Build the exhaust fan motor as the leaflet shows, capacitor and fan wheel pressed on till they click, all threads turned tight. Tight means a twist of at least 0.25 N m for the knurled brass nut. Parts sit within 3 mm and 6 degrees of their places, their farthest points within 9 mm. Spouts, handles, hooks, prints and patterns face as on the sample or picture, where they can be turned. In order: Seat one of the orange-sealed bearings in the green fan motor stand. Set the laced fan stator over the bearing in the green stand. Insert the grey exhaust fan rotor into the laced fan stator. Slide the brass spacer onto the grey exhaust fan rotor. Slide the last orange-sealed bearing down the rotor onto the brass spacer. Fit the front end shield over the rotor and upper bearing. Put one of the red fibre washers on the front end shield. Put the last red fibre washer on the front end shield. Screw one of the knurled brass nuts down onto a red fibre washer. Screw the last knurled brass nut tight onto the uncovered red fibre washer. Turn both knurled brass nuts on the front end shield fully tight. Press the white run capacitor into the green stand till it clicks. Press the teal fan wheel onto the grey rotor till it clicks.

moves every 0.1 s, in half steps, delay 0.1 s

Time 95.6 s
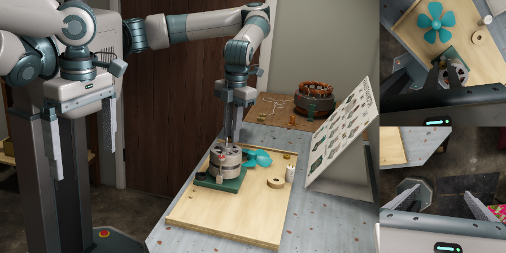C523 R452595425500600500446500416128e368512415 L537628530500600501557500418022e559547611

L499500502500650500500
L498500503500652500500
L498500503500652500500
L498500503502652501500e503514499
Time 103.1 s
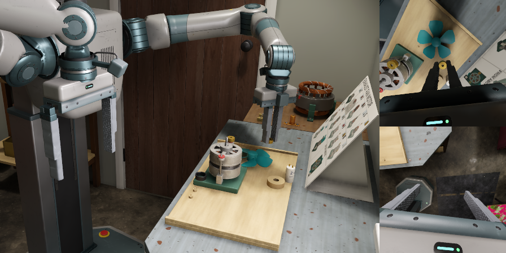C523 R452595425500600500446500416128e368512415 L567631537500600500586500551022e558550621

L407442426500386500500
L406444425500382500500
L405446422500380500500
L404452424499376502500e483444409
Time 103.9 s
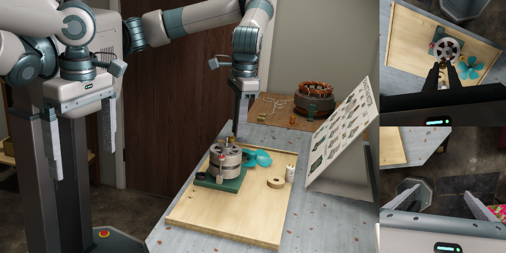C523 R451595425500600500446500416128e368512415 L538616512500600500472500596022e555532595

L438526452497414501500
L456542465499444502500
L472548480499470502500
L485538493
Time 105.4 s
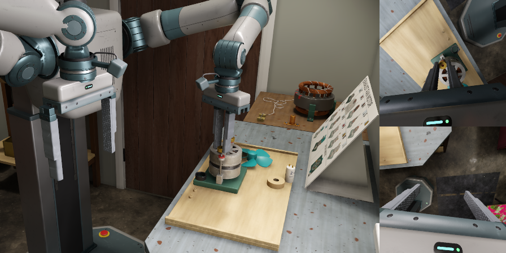C523 R452595425500600500446500416128e368512415 L527624504500600500430500572022e552532582

hold
hold
L501502503500486500500e496494495
L501506503500476500500
L501510503500472500500
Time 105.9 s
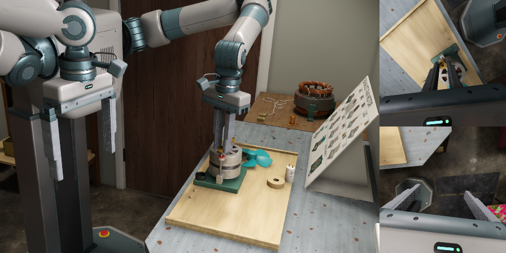C523 R452595425500600500446500416128e368512415 L527624504499600500428500569022e552532582

L499512502498476499500
L499514502
L498514503500500500500
L500510504500544500500
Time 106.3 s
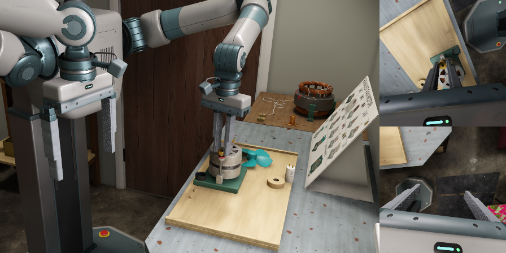C523 R452595425500600500446500416128e368512415 L527626504500600500420500560022e552531581

L501504503500590500500
L501500503500624500500
L501500503500640500500
L501502503500646500500e509528501
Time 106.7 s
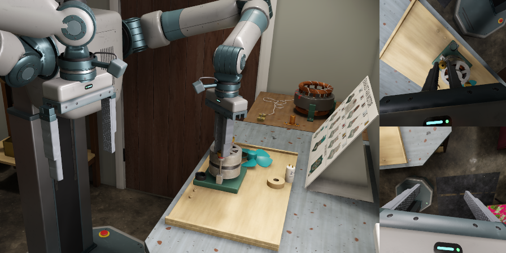C523 R451595425500600500446500416128e368512415 L527627504500600500457500590022e553534581

L498502503500650500500
L498500503500652500500
L500500504500652500500
L500500504500650500500e506524501
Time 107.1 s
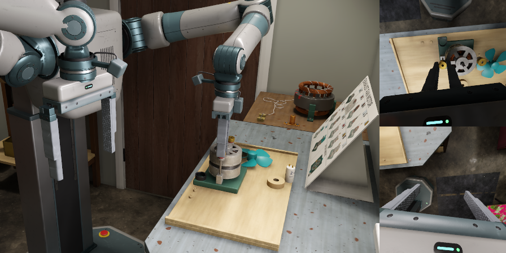C523 R452595425500600500446500416128e368512415 L527627504500600500537500593022e554538582

L500502504500650500500
L500502504500650500500
L500502504500652500500
L500502504500652500500e504522498
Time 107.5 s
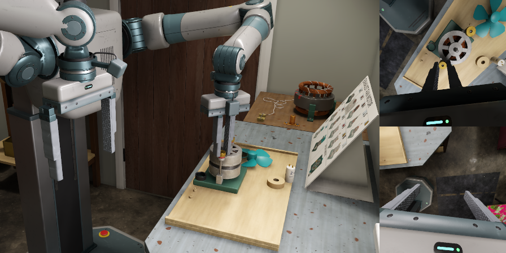C523 R451595425500600500446500416128e368512415 L527627504500600500593500536022e555542582

L500500504500650500500
L500502504500650500500
L500502504500650500500
L500502504500652500500e502518497
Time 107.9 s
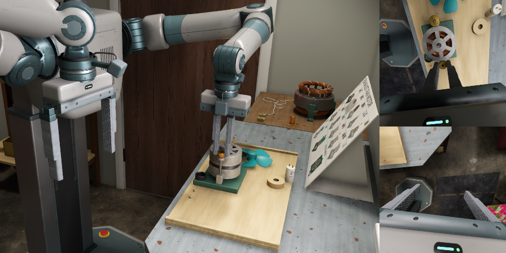C523 R451595425500600500446500416128e368512415 L527627504500600500589500455022e556545583

L500502504500652500500
L501502506500650500500
L502502504500650500500
L502502504500650500500
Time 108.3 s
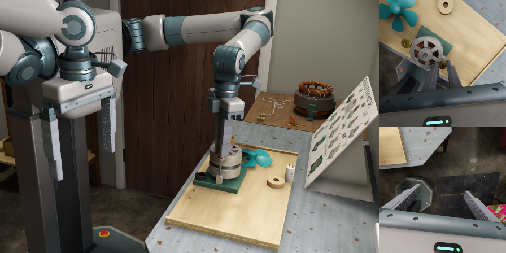C523 R451595425500600500446500416128e368512415 L527627504500600500527500404022e556548583

L501502503500652500500e500512496
L501502503501650498500
L501502503501650498500
L501502503500650500500
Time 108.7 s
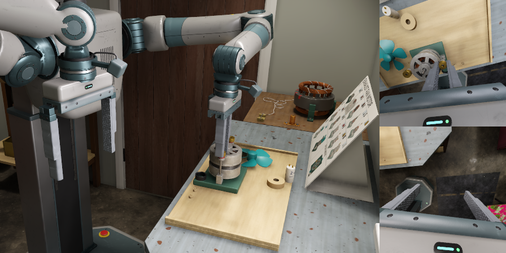C523 R451595425500600500446500416128e369512415 L527627504500600500447500415022e557550583

L501502503500652500500
L501502503500652500500e501512498
L501502503500644500500
L501502503500604500500
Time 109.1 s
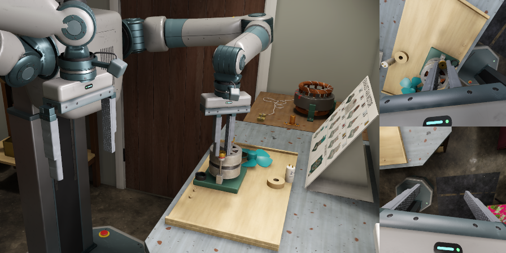C523 R452595425500600500446500416128e368512415 L527627504500600500402500483022e557553583

L501500503500560500500
hold
hold
hold
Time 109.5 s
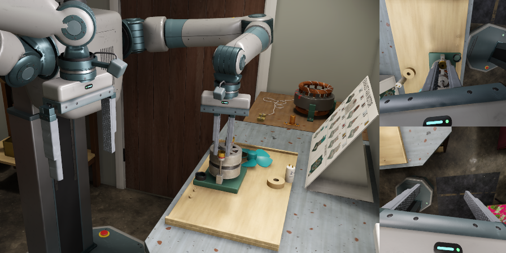C523 R452595425500600500446500416128e368512415 L527627504500600500402500518022e557553583

hold
L501502503500454500510
L501502503500408500508
L501500503500372500500
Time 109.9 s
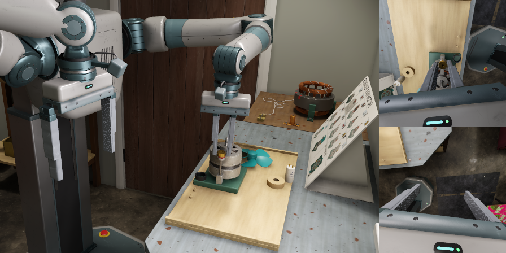C523 R451595425500600500446500416128e368512415 L528628504500600500400500507031e557553583

L499498502500358500500e498488496
L498496503500354500500
L498498503500352500500
L498498503500350500500
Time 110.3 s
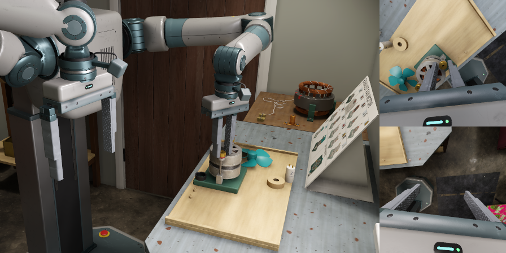C523 R452595425500600500446500416128e368512415 L528628504500600500423500436030e557552583

L499498502500350500500e498488496
L499498502500350500500
L499498502501350498500
L499498502501350498500e496482495
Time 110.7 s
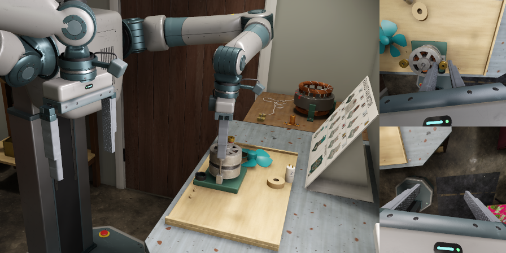C523 R452595425500600500446500416128e368512415 L528628504500600500495500400030e557550583

L499498502500352500500
L499498502498352499500
L498498503498350499500
L500500504500350500500e497484498
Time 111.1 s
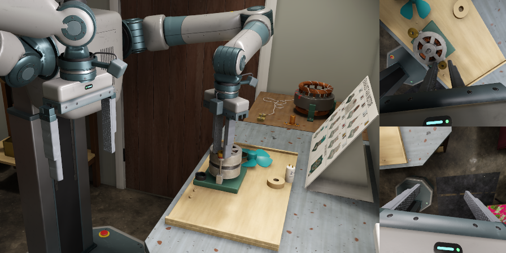C523 R452595425500600500446500416128e368512415 L527628504500600500570500429030e556547583

L500500504500350500500
L501498503500350500500
L499498502500350500500
L499498502500352500500
